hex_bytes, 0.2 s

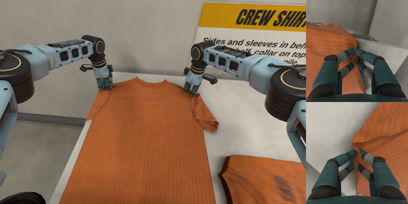R 184 509 465, 0 100 0, -55 0 -83, 0, tips 19 -8 130, 19 7 133, -19 2 131, -19 -12 131. L -233 510 508, 0 100 0, -6 0 100, 0, tips 17 2 129, 19 -12 132, -19 -9 131, -19 6 129. Base. Head 6 52. Camera 1334, 0 79 62, 100 0 0

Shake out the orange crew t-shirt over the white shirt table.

800800800800800800FED800800800800800800800800800800800800800800800800800800FFF800800800800800800800800800800800800800800800800800
